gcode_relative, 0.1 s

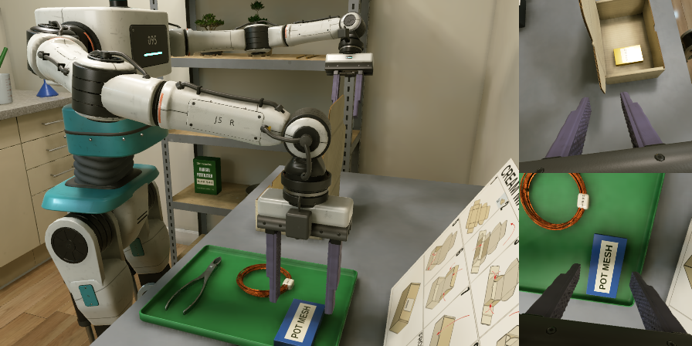R 572 -455 60, -1 1 -100, 99 -14 -1, 75. L 618 182 227, -3 -48 -88, -99 12 -3, 45. Base. Camera 625 -1027 454, -19 93 -32, 98 20 -1

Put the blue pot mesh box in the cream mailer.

G4 P0
